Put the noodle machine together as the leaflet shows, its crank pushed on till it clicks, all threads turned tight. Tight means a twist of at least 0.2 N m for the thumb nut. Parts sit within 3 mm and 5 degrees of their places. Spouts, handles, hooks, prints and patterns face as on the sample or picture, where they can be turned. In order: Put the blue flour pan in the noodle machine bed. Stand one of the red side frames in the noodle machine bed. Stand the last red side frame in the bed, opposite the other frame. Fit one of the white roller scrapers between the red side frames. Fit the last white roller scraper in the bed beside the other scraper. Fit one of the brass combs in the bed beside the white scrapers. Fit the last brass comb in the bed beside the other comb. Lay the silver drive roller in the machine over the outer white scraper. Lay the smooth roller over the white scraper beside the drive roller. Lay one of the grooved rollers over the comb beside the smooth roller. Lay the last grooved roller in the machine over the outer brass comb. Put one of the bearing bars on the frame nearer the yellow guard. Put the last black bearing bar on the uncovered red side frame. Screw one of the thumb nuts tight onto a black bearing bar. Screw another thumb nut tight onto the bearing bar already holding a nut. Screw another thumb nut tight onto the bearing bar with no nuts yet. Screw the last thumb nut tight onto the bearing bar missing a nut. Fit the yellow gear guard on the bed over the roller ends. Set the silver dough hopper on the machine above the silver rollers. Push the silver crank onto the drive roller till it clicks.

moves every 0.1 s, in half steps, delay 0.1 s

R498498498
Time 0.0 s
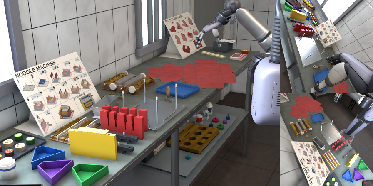C520 R574601674500600500401500514081t513490603i518589604m503590605r489590602e648608659

hold
Ri501500500r500491501
Rm501500500r500464495
Ri502500500m502500500r502446473
Rr502457456
Rr502480460
hold
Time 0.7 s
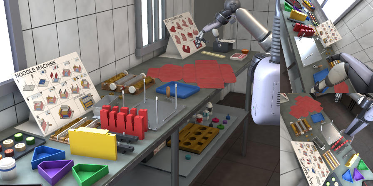C520 R574601674500600500401500514081t513490603i520589604m505590605r491534569e648608659

hold
Rt500501500i500499500m500499500r500500498
R500496498t500509501i500488501m500491500
R500492498t500512501i500485501m500488500
Rt500515501i500487500m500488500
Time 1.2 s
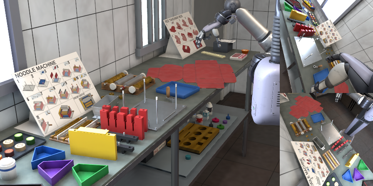C520 R574600674500600500401500514071t513497604i520578605m505582605r491534556e648608659

Rt500513500i500489500m500488500
Rt500513500i500488500m500488500
Rt500513500i500488500m500488500
Rt500512500i500488500m500488500
Rt500510500i500488500m500488500
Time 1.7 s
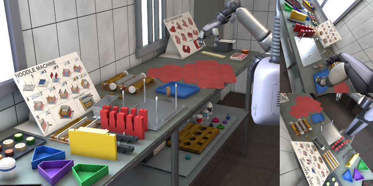C520 R574600674500600500401500514037t513515605i520562605m505566605r491534556e647608659

Rt500510500i500488500m500488500
R498498496t500510500i500494500m500489500
R495498494t500504500i500496500m500494500
Rt500504500i500498500m500496500
Rt500504499i500496499m500497499r500500499
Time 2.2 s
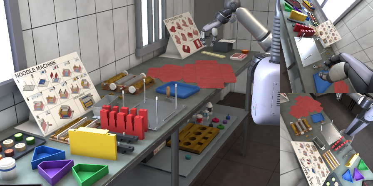C520 R574600674500600500401500514011t513527605i520550606m505550606r491534556e647608659

Rt501514495i499492497m500493497r500500498
Rt500502500i500500499m500499500r500500499
Ri500503501
Rm500503501r500500501
hold
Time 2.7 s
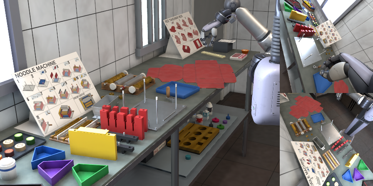C520 R573600674500600500401500514004t513532604i520548605m505548605r491534555e647608659

R489502493498494500500t500499500m500501500
R472508487496484502500
R451516475494470505500
R430524463491458507500e462506518
R410530449487446509500e450508521
R394534433483436512500e435504527
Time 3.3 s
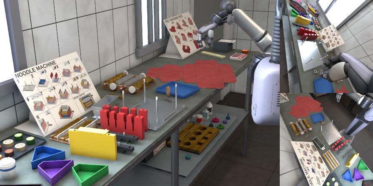C520 R567602671498600497400498501006t513530604i520549606m505549605r491534556e644608661

R382536416481430514500e428500526
R377538403480426518500
R376536393478426520500
R379536386478430522500
R383536384480436522500
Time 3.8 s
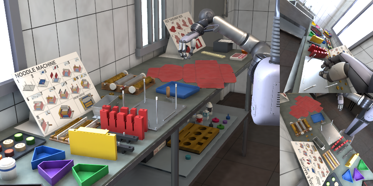C520 R545609654493598482411486456007t513530604i520549606m505549605r491534556e630608666

R389538387482446522500
R398540396484456522500
R408542411488466519500
R418542428492476519500
R426542448498484516500
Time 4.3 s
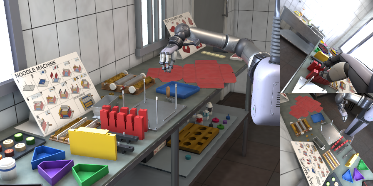C520 R521617631489594466438467428007t513530604i520549606m505549605r491534556e608603668

R434542465501492514500e453472491
R444536480505498513500e466408484
R455532495509502511500e476404482
R464526506511506511500e484414482
R472522519513510509500e490434485
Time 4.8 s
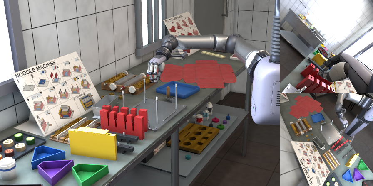C520 R510624624484592465446462425007t513530604i520549606m505549605r491534556e601596666

R484516518e495464490
R493508509
hold
hold
hold
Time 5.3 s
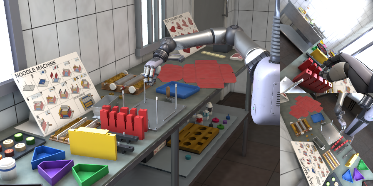C520 R506627627479593471445464425007t513530604i520549606m505549605r491534556e599588664

hold
hold
R502500498
R504500498
hold
hold
R502498498
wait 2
B500498500
B498492500
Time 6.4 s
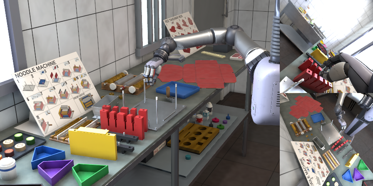C520 R507627627479593471445464425007t513530604i520549606m505549605r491534556e600588664

B496484499
B494475498
B492466498
B490458498
B489451498
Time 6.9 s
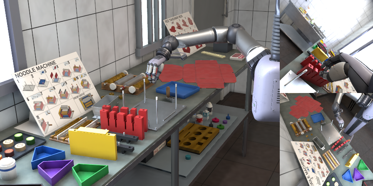C520 R510627636479593471444464425007t513530604i520549606m505549605r491534556e604588674

B487446497
B486440497
B485436497
B484433497
B483431496
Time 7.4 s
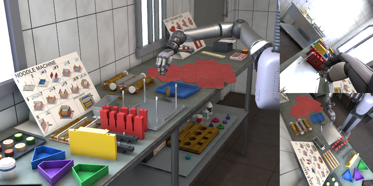C520 R522627666478593472444464426007t513530604i520549606m505549605r491534556e616588702

B483430496
B484430496
B484431496
B485433496
B485437497
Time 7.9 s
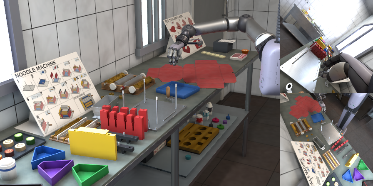C520 R538627703478593472442464427007t513530604i520549606m505549605r491534556e632588738

B486442497
B487447497
B489453498
B491461498
B493469498
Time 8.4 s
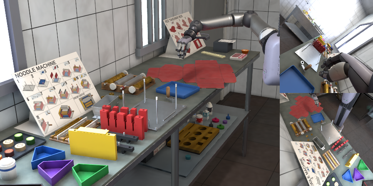C520 R551627732477593472442464427007t513530604i520549606m505549605r491534556e645588766

B495477499
B497485500
hold
hold
hold
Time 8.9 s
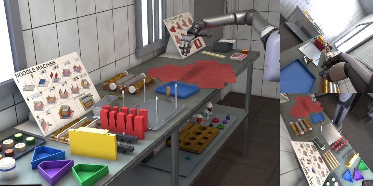C520 R555627743477593472442464427007t513530604i520549606m505549605r491534556e650588776

hold
hold
hold
hold
hold
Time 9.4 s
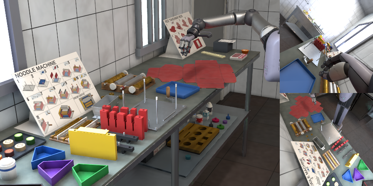C520 R555627743477593472441464427007t513530604i520549606m505549605r491534556e650588776

R502520500
R504544504
R507580509
R507606511
R507622511
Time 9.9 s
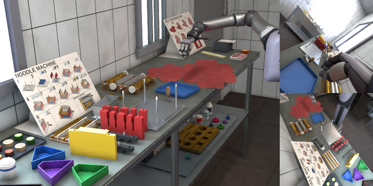C520 R555633743477593472442464427007t513530604i520549606m505549605r491534556e650590777

R507624511
R505604508
R504580504
R502548500
hold
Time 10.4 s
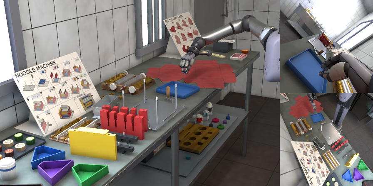C520 R556655746477593472442464427007t513530604i520549606m505549605r491534556e647597777

hold
hold
hold
R500520500
R500542500
R500558500
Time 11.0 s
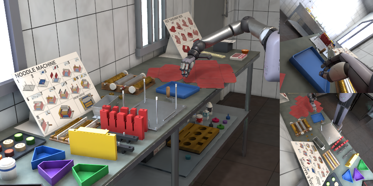C520 R556660746477593472442464427007t513530604i520549606m505549605r491534556e645598777

R500560500
R502554498
R502546498
R502530498
R500516498
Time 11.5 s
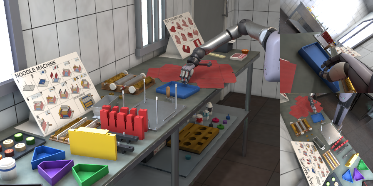C520 R557670746478593472441464427007t513530604i520549606m505549605r491534556e642602777

hold
hold
hold
hold
Rt500505500i500494500m500495500
hold
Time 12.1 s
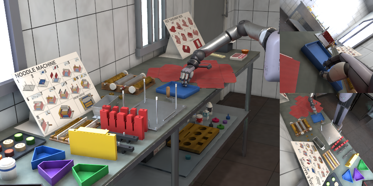C520 R556672746477593472441464427006t513530604i520549606m505549605r491534556e641603777

Rt500505500i500494499m500495500
Rt501507497i499496498m500497498
Rt503521490i497489495m499491494r500500498
Rt505533480i496483491m499485490
Rt505535478i495481490m498483489r500500497
Rt505533479m499483489
